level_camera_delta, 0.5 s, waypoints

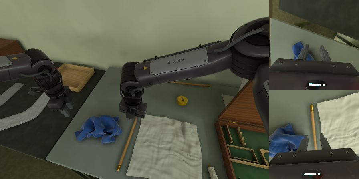R -5 533 314, 0 100 -1, 95 0 -32, 36. L -321 518 357, 0 100 0, 0 0 100, 36. Base. Head 0 46. Camera 620, 0 72 69, 100 0 0

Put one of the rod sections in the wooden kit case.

R490564479 L500500500 E499500
